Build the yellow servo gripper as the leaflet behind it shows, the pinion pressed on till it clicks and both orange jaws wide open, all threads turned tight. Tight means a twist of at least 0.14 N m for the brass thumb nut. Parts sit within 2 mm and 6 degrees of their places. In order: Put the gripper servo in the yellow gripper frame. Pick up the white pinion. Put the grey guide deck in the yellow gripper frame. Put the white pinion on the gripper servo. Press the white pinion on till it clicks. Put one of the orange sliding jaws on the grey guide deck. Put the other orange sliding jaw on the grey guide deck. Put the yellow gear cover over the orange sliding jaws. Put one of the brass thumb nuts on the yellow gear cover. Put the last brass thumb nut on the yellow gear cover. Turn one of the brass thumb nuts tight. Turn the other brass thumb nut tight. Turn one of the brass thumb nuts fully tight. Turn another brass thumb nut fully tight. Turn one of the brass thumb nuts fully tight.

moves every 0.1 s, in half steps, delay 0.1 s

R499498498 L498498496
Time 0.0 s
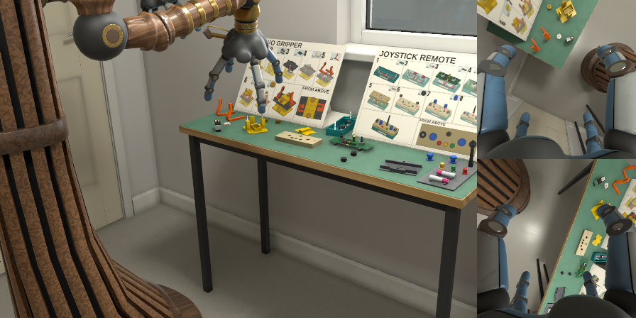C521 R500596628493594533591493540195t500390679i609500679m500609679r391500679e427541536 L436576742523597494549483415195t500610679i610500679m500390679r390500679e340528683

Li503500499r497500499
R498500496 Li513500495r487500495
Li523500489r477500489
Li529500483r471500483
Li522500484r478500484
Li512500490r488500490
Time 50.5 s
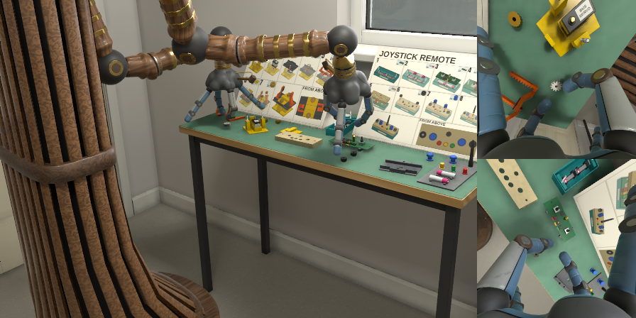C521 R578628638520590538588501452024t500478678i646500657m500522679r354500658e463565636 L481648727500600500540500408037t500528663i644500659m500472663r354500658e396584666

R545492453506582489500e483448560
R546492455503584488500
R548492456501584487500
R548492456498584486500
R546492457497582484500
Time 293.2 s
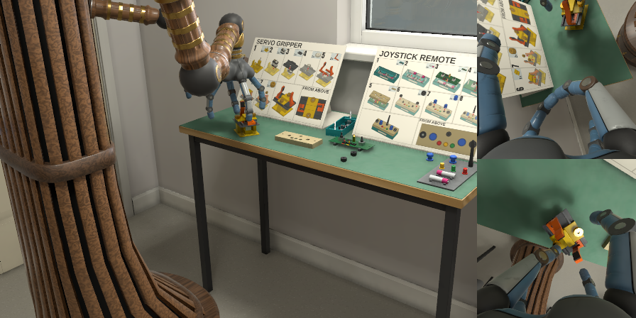C521 R491634703500600500550500414075t500500678i595501679m500595679r406500679e472580602 L468620764557579477463500407000t500508662i631500669m500492662r369500669e334535745

R499498498500402500500
R501498497500402500500
R501498497500404500500
R500500496500404500500
R498500496500404500500e523494503
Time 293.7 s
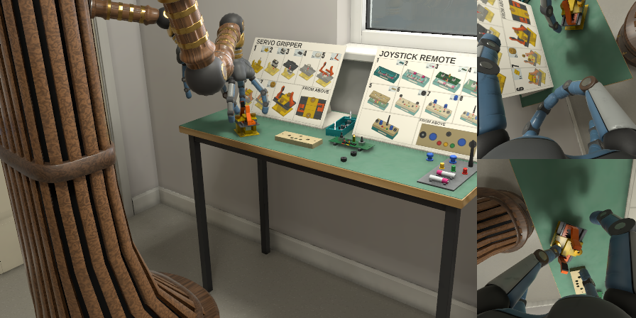C521 R492634704500600500600500491075t500500678i595501679m500595679r406500679e475580601 L468619764557579477463500407000t500508662i631500669m500492662r369500669e334535745

R499498498500404500500
R501498497500402500500
R499498498500402500500
R501498497498404501500
R501500497498404501500
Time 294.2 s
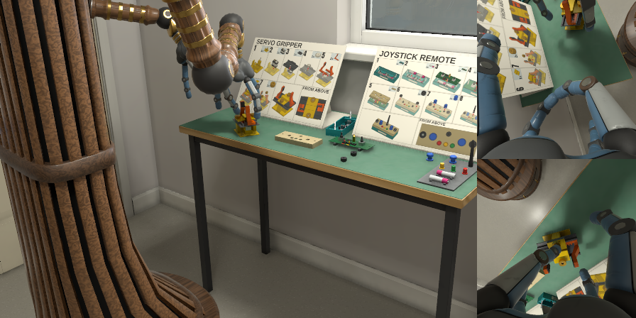C521 R492635704500600501565499576075t500500678i595501679m500595679r406500679e480579600 L468620764557579477463500407000t500508662i631500669m500492662r369500669e334535745

R501500497500404500500e531490501
R501498497500402500500
R500498496500400500500
R499506498500422500500
R499518498500464500500
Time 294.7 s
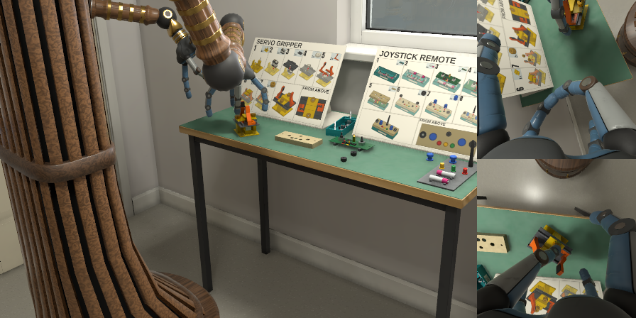C521 R492635703500600500475500597075t500500678i595501679m500595679r406500679e487577599 L468620764557579477463500407000t500508662i631500669m500492662r369500669e334535745

R498518496500516500500
R499514498501568502500
R497514499501596502500e477506504
R497512499500602500500e479506503
R500512500500600500500
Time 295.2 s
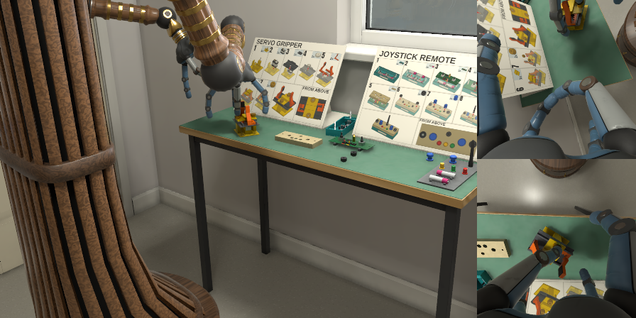C521 R492636703500600500502500600071t500504677i595500679m500595679r406500679e485577600 L468619764557579477463500407000t500508662i631500669m500492662r369500669e334535745

R499512498500600500500
R499512498500600500500
R499512498502600499500
R499512498502600499500
R499512498500600500500
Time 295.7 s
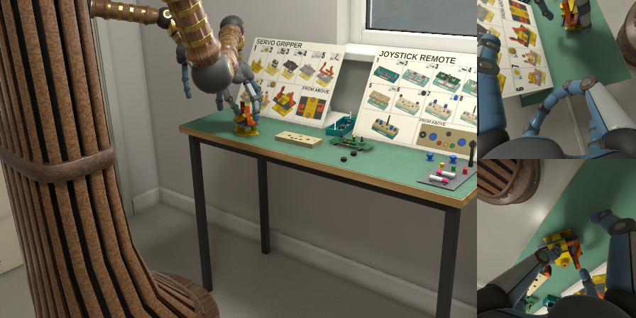C521 R492636703500600500582500557071t500504677i595500679m500595679r406500679e479579601 L468619764557579477463500407000t500508662i631500669m500492662r369500669e334535745

R502512499500600500500 Lt500499499
R502510499502600499500
R503510497502600499500
R503510497502600499500e494502501
R503510497500598500500
